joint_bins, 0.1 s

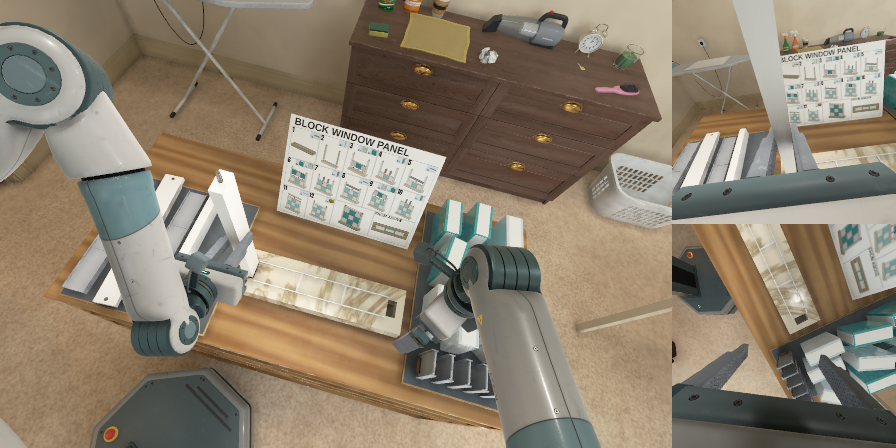R joints 110 47 -113 86 -75 83 -43, 665 -358 268, -1 1 -100, 98 -18 -1, 128. L joints 111 -6 -126 125 -120 102 -23, 569 42 244, 79 36 -50, 41 -91 -1, 24. Torso joints 795. Base. Camera 417 -261 878, 43 23 -87, 62 -78 10

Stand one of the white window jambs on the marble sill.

128 128 128 128 128 128 128 255 128 128 128 128 127 128 128 0 128 128 128 128
